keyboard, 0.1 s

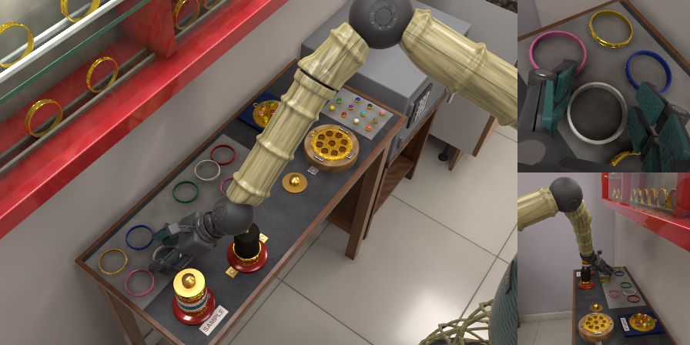R -215 1162 634, -71 70 0, -1 -1 100, 65. Base. Camera 1193, 0 80 60, 100 0 0

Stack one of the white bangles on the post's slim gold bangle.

> d3 r14 w1 x2
